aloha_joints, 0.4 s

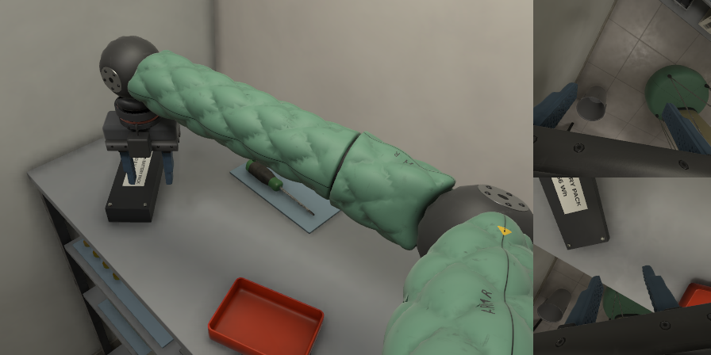R joints 67 23 -77 93 68 -94 56, 780 29 152, 1 1 -100, 19 -98 0, 52. L joints -9 57 0 132 58 -104 17, 481 440 122, -1 1 -100, -32 -95 0, 110. Torso joints 843. Base. Camera 208 -237 698, 74 8 -67, 14 -99 4
[-0.164, 0.991, -0.005, 2.311, 1.008, -1.820, 0.300, 1.00, 1.164, 0.404, -1.337, 1.632, 1.193, -1.641, 0.978, 0.47, 0.843, 0.000, 0.000, 0.000]

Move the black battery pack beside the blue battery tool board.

[0.148, 0.963, -0.308, 2.218, 1.003, -1.831, -0.038, 1.00, 1.167, 0.479, -1.348, 1.542, 1.196, -1.547, 0.579, 0.47, 0.843, 0.000, 0.000, 0.001]
